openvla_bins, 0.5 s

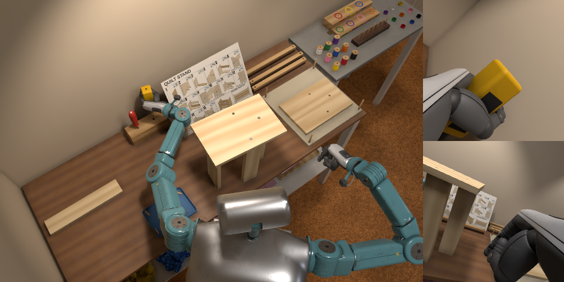R 411 70 1446, -40 29 87, -26 -95 19, 0, tips 21 44 80, 17 47 124, 6 43 74. L -296 -230 1694, -40 -82 41, 91 -36 18, 0, tips 19 -38 119, 21 -49 123, 5 -36 118. Base. Camera 2397, -2 -51 -86

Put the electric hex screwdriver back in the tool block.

128 128 128 128 128 128 0 128 128 128 128 128 128 128 128 128 127 132 134 127 128 128 0 128 128 128 128 128 128 128 128 128 128 128 128
